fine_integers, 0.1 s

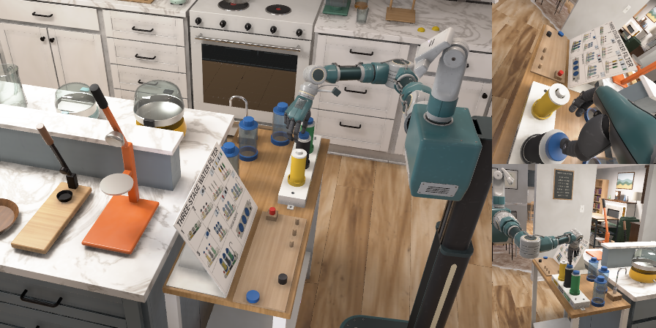R 438 -311 1058, 1 -1 -100, 46 89 0, 47, tips 15 16 124, 23 78 125, 6 78 125, -10 41 65, -22 39 59. Base. Camera 415 1377 2185, 10 -79 -60, -99 -14 2
43774,-31097,105815,7359,30458,-50,4675,1472,1582,12413,2337,7759,12545,589,7755,12544,-1030,4050,6547,-2168,3942,5929,0,0,0

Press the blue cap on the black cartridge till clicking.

43767,-31076,104612,7350,30507,29,4720,1524,1491,12447,2331,7751,12546,585,7760,12540,-1032,4057,6513,-2130,3938,5872,3,3,-2
